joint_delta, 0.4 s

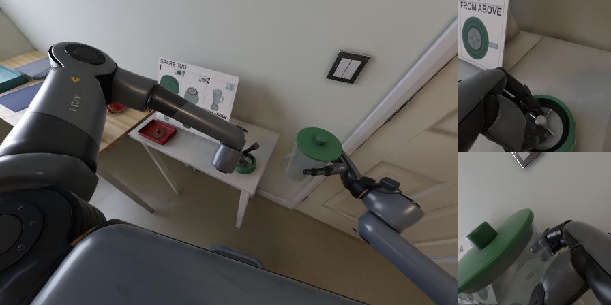R joints -18 70 -20 132 12 1 119, 469 -151 172, 16 95 -25, 99 -17 0, 89, tips 16 -13 121, 28 93 125, 6 91 125, -16 87 121. L joints 89 54 -106 118 -141 62 -26, 495 64 34, 20 -45 -87, -78 -61 14, 3, tips 16 -33 123, 25 -59 124, 6 -45 63, -14 -43 56. Torso joints 630. Base. Camera 122 20 576, 58 16 -80, 27 -96 0

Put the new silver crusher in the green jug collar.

R499500501501500500501485t500521503i499474499m500483499r499497500 L497498499497497500501501t500501500i500499500m500500500r500500500
